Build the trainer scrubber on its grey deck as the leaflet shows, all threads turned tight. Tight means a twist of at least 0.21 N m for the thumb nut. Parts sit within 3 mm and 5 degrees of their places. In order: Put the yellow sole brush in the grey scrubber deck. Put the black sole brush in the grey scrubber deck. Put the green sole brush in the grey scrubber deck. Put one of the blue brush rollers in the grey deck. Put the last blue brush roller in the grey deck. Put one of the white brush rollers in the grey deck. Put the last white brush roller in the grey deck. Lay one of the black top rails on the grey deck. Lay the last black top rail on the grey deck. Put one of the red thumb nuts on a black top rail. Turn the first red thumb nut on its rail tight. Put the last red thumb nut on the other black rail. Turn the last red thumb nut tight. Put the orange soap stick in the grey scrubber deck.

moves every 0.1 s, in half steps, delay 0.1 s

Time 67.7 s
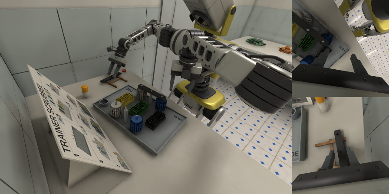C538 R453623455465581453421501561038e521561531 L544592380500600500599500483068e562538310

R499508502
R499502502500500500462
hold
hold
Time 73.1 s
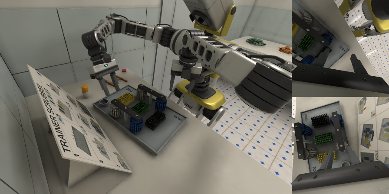C538 R469596377533590472436500423043e461546464 L544592380500600500599500483068e562538310

R391504556518500523500
R386504543518500523500
R383504531519500521500
R386512519519498521500
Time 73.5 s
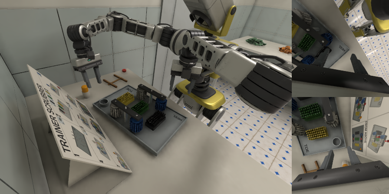C538 R445597390517597485436500424043e461545465 L544592380500600500599500483068e562538310

R394526514516498520500
R413542511513500516500
R436560508510500513500
R461572501505500509500e497526471
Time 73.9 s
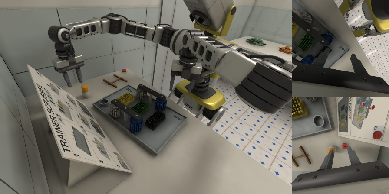C538 R423602394504600497436501423043e461546455 L544592380500600500599500483068e562538310

R481576498502500505500e498528484
R492568499e498530490
R498554499e498526495
R500534500e499512497
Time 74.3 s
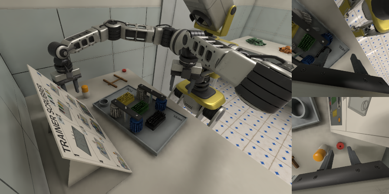C538 R417617394501600500436500423043e461552450 L544592380500600500599500483068e562537310

R500514500e500504500
hold
hold
R500500500
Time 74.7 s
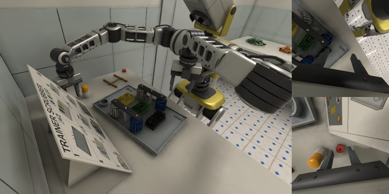C538 R417622394500600500436500423043e461554450 L544592380500600500599500483068e562538310

R500508500
R502522501
R502530501
R500528500
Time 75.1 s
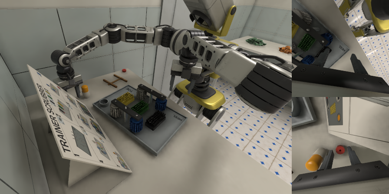C538 R417625394500600500436500423043e461555450 L544592380500600500599500483068e562538310

R500520500
hold
R500502500500500500460
R500500500500500500460
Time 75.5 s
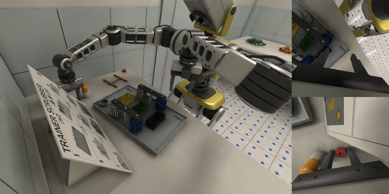C538 R417629394500600500436500423043e461557449 L544592380500600500599500483068e562538310

R500500500500500500460
hold
R500486500
R500462500
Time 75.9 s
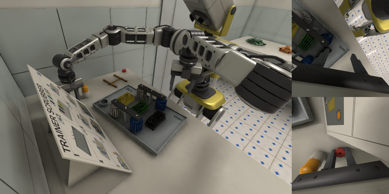C538 R417628394500600500436500423028e461557449 L544592380500600500599500483068e562538310

R500438500
R500420500
R507412499500496500500
R518410493500488500500
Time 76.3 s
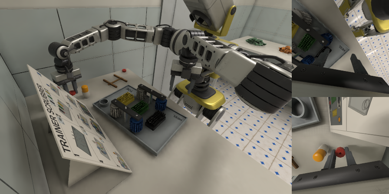C538 R417613394500600500436500423028e461552451 L544592380500600500599500483068e562538310

R536420483500472500500
R558434470500454500500
R579452462503440499500
R592470457501430498500e505476493
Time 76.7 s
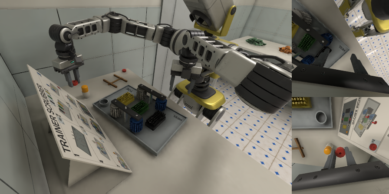C538 R427597389499600500459500409028e461543453 L544592380500600500599500483068e562538310

R599484451501426498500
R604494451500422500500
R606498449500420500500
R604500449501420498500
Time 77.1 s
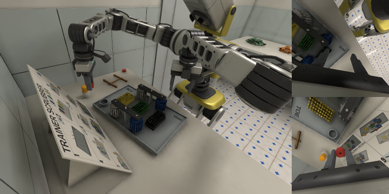C538 R450594379499600500517500401028e462540450 L544592380500600500599500483068e562538310

R604500449501420498500
R605500451499420497500
R601502452498424499500e514494447
R596508454500428500500e518494442
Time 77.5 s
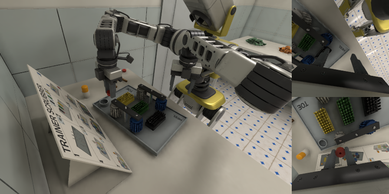C538 R473594368500600500571500429028e464539441 L544592380500600500599500483068e562538310

R574518464500444500500
R539530480500470500500
R514528493499488497500
R504514500
